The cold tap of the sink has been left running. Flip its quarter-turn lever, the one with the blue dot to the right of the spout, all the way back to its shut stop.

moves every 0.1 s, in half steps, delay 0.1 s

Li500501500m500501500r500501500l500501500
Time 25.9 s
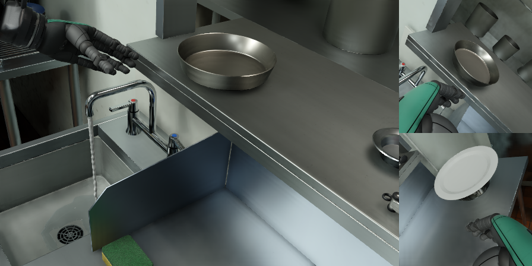C535 R463609286528548583579538452096t515488623i521606624m504606625r487607622l472604602e385636216 L473586425587538469479472406096t515512623i521394624m504394625r487393622l472396602e376620448

Li501500500m500514501r500510502l500509505
Li501514503m500516501r499516503l497513506
Li502516504m499513502r497516502l496514506
Li502516503m499515499r497516501l497514505
Li501516501m500515498r499516500l498514503
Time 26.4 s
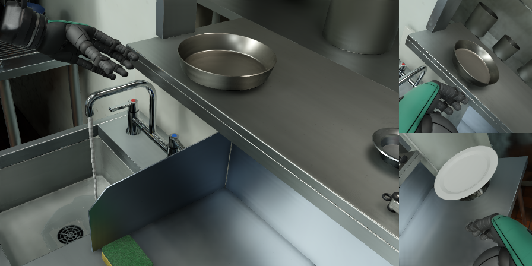C535 R463609286528548583579538452096t515488623i521606624m504606625r487607622l472604602e385636216 L473586425587538469479472406087t515512623i523409628m503410627r485410624l469413610e376620448

Li499516500m501515497r500515499l499514502
Li499515499m501514496r501515498l501514501
Li499512499m501514495r502515497l504513500
Li499511499m501513495r502514496l505512499
Li499509499m500513494r502514495l505512498
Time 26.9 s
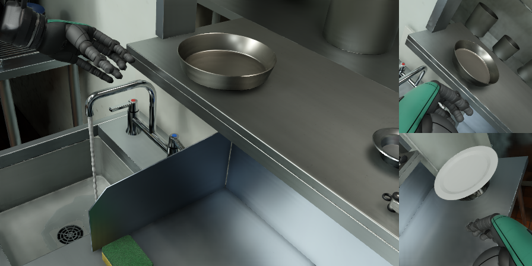C535 R463609286528548583579538452096t515488623i521606624m504606625r487607622l472604602e385636216 L473586425587538469479472406063t515512623i522432628m505435621r486436622l470435613e376620448

Li499510499m500512493r502513494l505512497
Li499509498m500512492r502513493l505512496
Lm500511492r502512493l505512495
L501506502505500501500m501510491r501511492l504511495
L504516507512502504500m500509491r501511491l504511494
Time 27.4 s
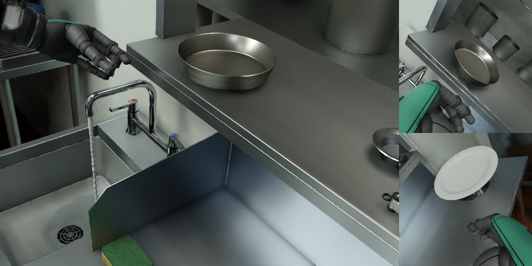C535 R463609286528548583579538452096t515488623i521606624m504606625r487607622l472604602e385636216 L473586425587539469479472406047t515512623i521445625m505455609r490457611l478455607e376620448

L507530512520502509500m500509490r501510491l503508494
L509540515529502513500m500508490r502509490l503506495
L509544518533502515500m500507489r502508490l503503496
L509546518533504515500m500506489r501508489l503503496
L509546518533504515500m500505489r501507489
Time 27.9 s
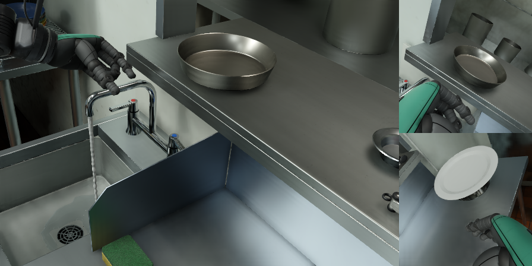C535 R463609286528548583579538452096t515488623i521606624m504606625r487607622l472604602e385637216 L475596429581554478479492403040t515512623i521446625m505468592r492472596l481467598e373622448

L509544518534504514500m500503491r500504491l503502496
L507544519534504514500m500501493r500502493l503501497
L507544519533504515500m500499495r500501494l503501497e483496503
L508544521533504515500m500498496r500500495l503500497
L510544520533506515500m500498496r500500495l503500497
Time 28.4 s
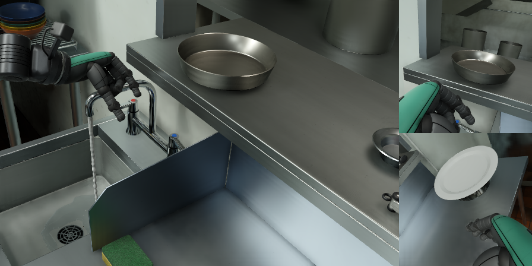C535 R463609286528548583579538452096t515488623i521606624m504606625r487607622l472604602e385637216 L477609435572569494474519405039t515512623i521446625m505471579r492477584l482471593e370622448

L507544519531506516500m500498496r500499495l503500497
L505544520531506516500m500498496r500499495l503501496
L506542522531506516500m500498496r500499495l503501496
L506542522531506516500m500498496r500499495l502500496
L505542520533506515500m500497496r499499496l502500496e490488503
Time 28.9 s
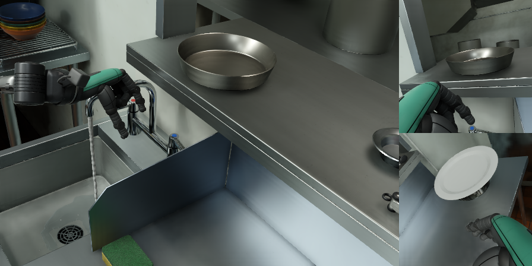C535 R463609286528548583579538452096t515488623i521606624m504606625r487607622l472604602e385637216 L479621441561578512464541416041t515512623i521446625m505468572r492475576l482473587e367622448

L505542520531508516500r499498496l502500496e490488503
L504536518527508514500m500497497r499498496l503500496e490490503
L504528514521506511500m500497497r500498496l503500496e497494502
L502516508511502507500m500497497r500498496l502500496
L500506504m500497497r500498497l502500496
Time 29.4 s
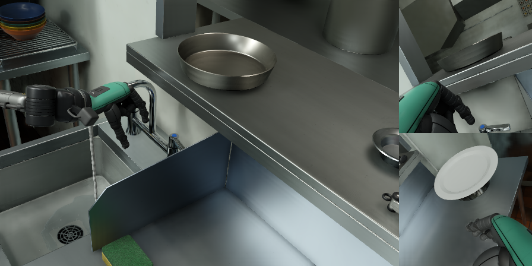C535 R463609286528548583579538452096t515488623i521606624m504606625r487607622l472604602e385637216 L479630446552581527453554430043t515512623i521446625m505463567r492472569l483473581e365619449

Lm500497498r499498497l502500496
L500500500500500500500r499497497l502500496
Lr499497497l502499496
Lr500497497l502499496
L508510505502506499500r500497497l502499496
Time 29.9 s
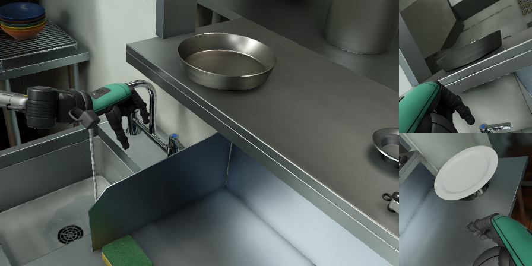C535 R463609286528548583579538452096t515488623i521606624m504606625r487607622l472604602e385637216 L480631447552581528452554431045t515512623i521446625m505460564r491468563l483473575e365619449

L522526513505514497500r499497497l501499496
L538544524507522496500r499497497l501499496
L552556532507530496500r499497498l501499496
L559560535507530496500l501499496e511490503
L563556534507524496500l501499496e530476507
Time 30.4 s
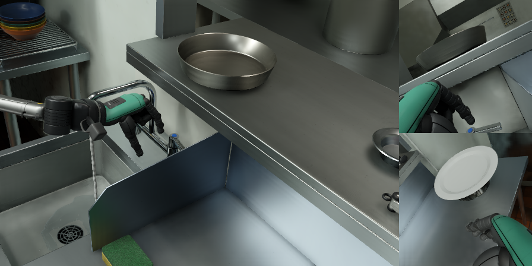C535 R463609286528548583579538452096t515488623i521606624m504606625r487607622l472604602e385637216 L489641452558579522442558443045t515512623i521446625m505459564r490463559l482471569e364620449

L562548532504518495500l501499496e545468508
L557540528502512496500l501498497
L547532523l500498497
L532526522502502499500l500498497e542466500
L517522516l500498497
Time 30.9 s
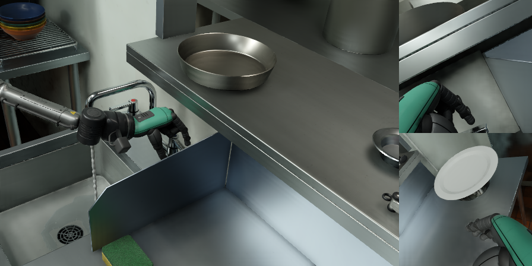C535 R464609286528548583579538452096t515488623i521606624m504606625r487607622l472604602e385637216 L504653459562576517438562452045t515512623i521446625m505459564r490462559l481469563e376611450

L499524503l500498497
L485522491l500498497
L477512486l500498497
L474502481501500502500l500498497
L471500483503498505500i500504499l500498497
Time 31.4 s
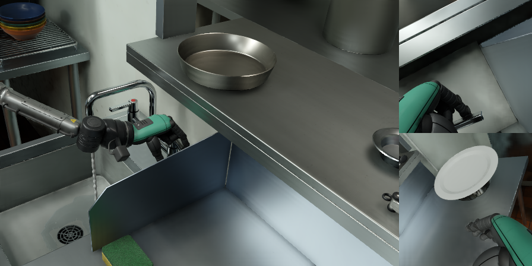C535 R464609286528548583579538452096t515488623i521606624m504606625r487607622l472604602e385637216 L502658458562576517438562452046t515512623i521442626m505459564r490462559l480466559e376611450

L468498487504496507500i500508498l500498497
L469498491505496509500i500509498l500497498
L467498496508496509500i500510498l500498498
L468500501508496509500i499510497
L468500505506496510500i498510496
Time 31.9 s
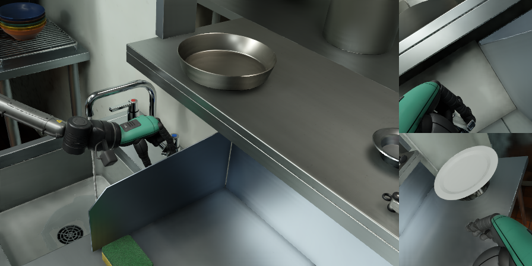C535 R464609286528548583579538452096t515488623i521606624m504606625r487607622l472604602e385637216 L493657456556579523435560453044t515512623i522446626m505459564r490462559l479463555e370614450

L470500509506496510500i498503498
L474500511507496507500i498497500
L482500513i499493501
L488498512501498502500i500492501
L495498510501498502500i501491502
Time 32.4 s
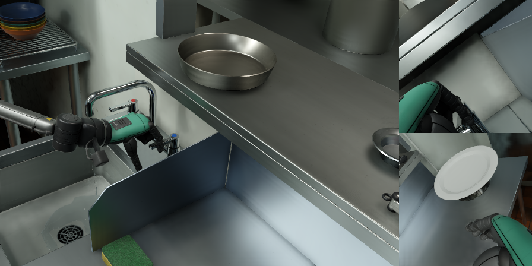C535 R464609286528548583579538452096t515488623i521606624m504606625r487607622l472604602e385637216 L487658458550582528432557455044t515512623i520446624m505459564r490462559l479463554e364617449

R498498501 L496498509i503492503
Li503498502
Li501505500
L499494503499498498500t500481501i499481500m500498529r500500528l502504519e501494502
L498480492496494498500t500486502i496460496m499459560r498466559l500492545
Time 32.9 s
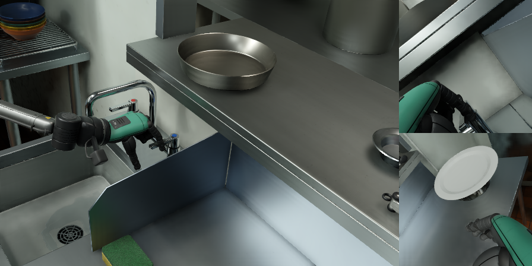C535 R463609286528548583579538452096t515488623i521606624m504606625r487607622l472604602e385636216 L487657458550582529432557455046t515511623i524441627m505460565r490463560l479463555e363617449

R498498501 L496458479495490496500t500497500i496457495m499444554r495441557l495456552
L489434462491488494500t500511499i495464493m499444526r498438530l492436528
L483416452491488494500t500513498i500485498m500467503r500460504l493446501
R500500500 L477410451491488494500i501498501m500484500l499477494e498498501
R500500500 L473410451491488494500i502505503r500493499l500491496e505492501
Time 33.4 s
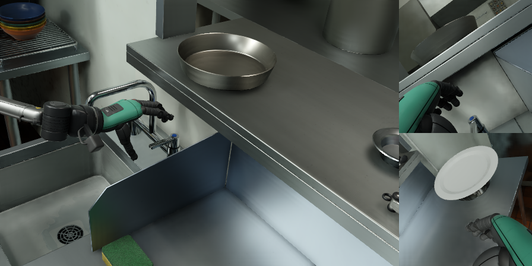C535 R463609286528548583579538452096t515488623i521606624m504606625r487607622l472604602e385636216 L484642450550581529439557445096t515510623i520389622m504398625r487397622l472403606e363618449

L469412453492488495500
L466410455492490495500r500499500
L462412457492490495500
L463418462492488495500l500499500
L469434468492490495500
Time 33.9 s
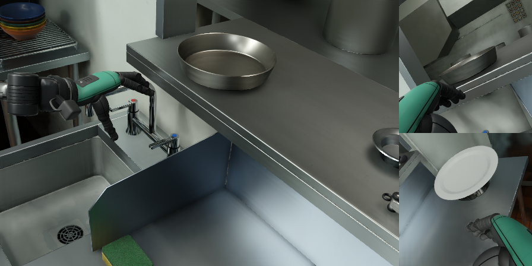C535 R463609286528548583579538452096t515488623i521606624m504606625r487607622l472604602e385636216 L475619438552581528448556435096t515512623i521396625m504394626r487393622l473398603e364617449

L477454477495494496500l499498499
L488478488497496499500
hold
hold
Ll500498499
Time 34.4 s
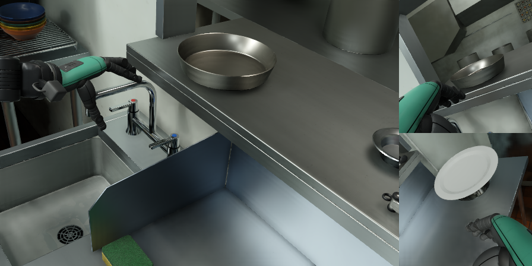C535 R463609286528548583579538452096t515488623i521606624m504606625r487607622l472604602e385636216 L470611434552581528453554431096t515512623i521396625m504394626r487393622l472397603e368615450

L500498500
L500496500
hold
hold
L500498500
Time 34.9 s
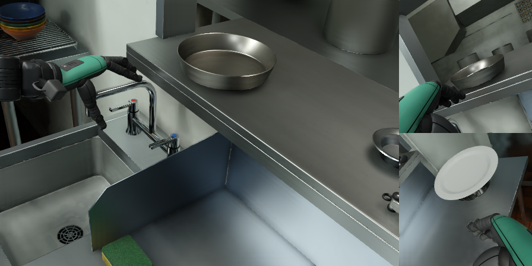C535 R463609286528548583579538452096t515488623i521606624m504606625r487607622l472604602e385636216 L471611434552581528452554431096t515512623i521396625m504394626r487393622l472396602e368615450

hold
hold
hold
hold
hold
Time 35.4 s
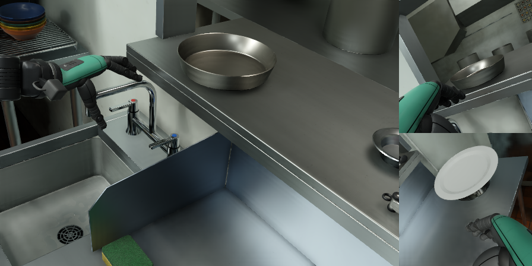C535 R463609286528548583579538452096t515488623i521606624m504606625r487607622l472604602e385636216 L471610434552581528452554431096t515512623i521396625m504394626r487393622l472396602e368615450

hold
hold
hold
hold
hold
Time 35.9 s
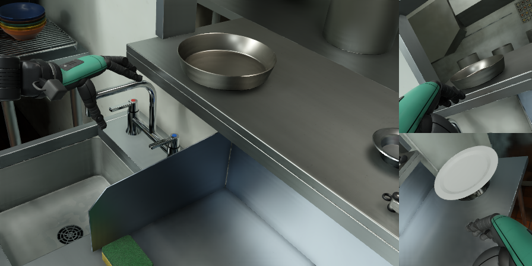C535 R463609286528548583579538452096t515488623i521606624m504606625r487607622l472604602e385636216 L471610434552581528452554431096t515512623i521396625m504394626r487393622l472396602e368615450

hold
hold
hold
hold
hold
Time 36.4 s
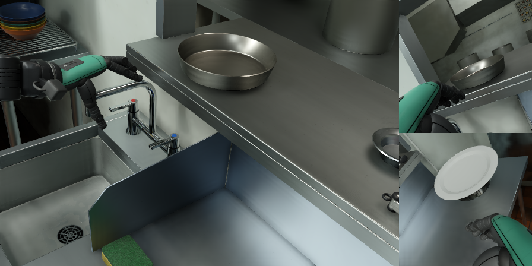C535 R463609286528548583579538452096t515488623i521606624m504606625r487607622l472604602e385636216 L471610434552581528452554431096t515512623i521396625m504394626r487393622l472396602e368615450

hold
hold
hold
hold
hold
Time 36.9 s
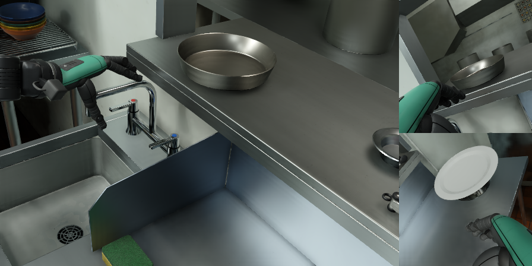C535 R463609286528548583579538452096t515488623i521606624m504606625r487607622l472604602e385636216 L471610434552581528452554431096t515512623i521396625m504394626r487393622l472396602e368615450

done
